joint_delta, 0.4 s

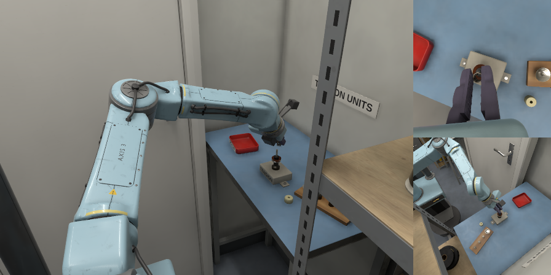R joints -79 71 -74 89 86 54 116, 597 436 137, 55 31 -78, 48 -88 -1, 12. Torso joints 524. Camera 126 -249 609, 28 83 -49, 94 -35 -5

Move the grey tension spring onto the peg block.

R501513470559498482576488
